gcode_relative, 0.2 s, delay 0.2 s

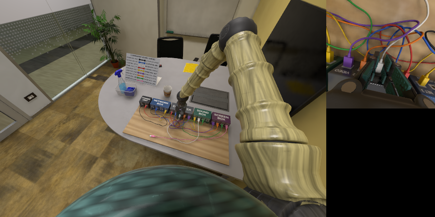R 734 -246 65, 0 -1 -100, 46 89 -1, 16. Camera 127 -12 886, 65 -10 -75, -15 -99 0

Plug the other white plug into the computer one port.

G91 G1 X3.5 Y-2.2 Z0.1 A0.0 B0.0 C0.0 S0.2
